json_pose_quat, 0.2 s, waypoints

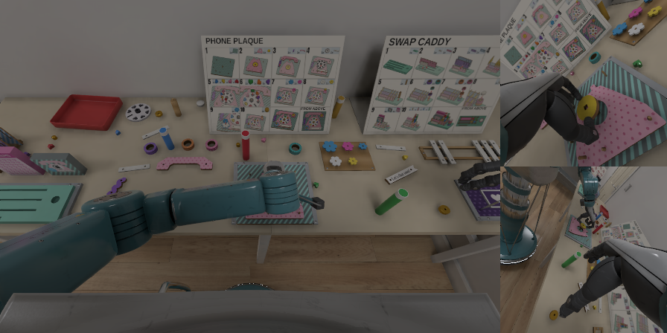R 320 -490 990, 0 0 -100, 34 94 0, 96, tips 15 -12 123, 21 106 124, 4 106 125. L 412 -62 828, 1 3 -100, -100 0 -1, 26, tips 16 -19 107, 16 -75 108, 6 -45 64. Base. Head 0 57. Camera 125 0 1389, 54 0 -84, 0 -100 0
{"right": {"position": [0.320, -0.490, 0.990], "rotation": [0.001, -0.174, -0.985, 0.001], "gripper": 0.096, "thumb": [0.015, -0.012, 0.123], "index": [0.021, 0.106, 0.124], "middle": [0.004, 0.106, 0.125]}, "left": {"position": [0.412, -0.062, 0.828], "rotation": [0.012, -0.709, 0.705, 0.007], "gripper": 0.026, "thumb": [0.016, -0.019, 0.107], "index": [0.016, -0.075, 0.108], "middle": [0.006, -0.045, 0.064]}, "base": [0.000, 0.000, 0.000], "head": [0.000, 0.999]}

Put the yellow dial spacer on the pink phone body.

{"right": {"position": [0.320, -0.491, 0.990]}, "left": {"position": [0.413, -0.062, 0.824], "rotation": [0.021, -0.715, 0.699, 0.016], "gripper": 0.011, "thumb": [0.017, -0.028, 0.105], "index": [0.017, -0.066, 0.105]}}
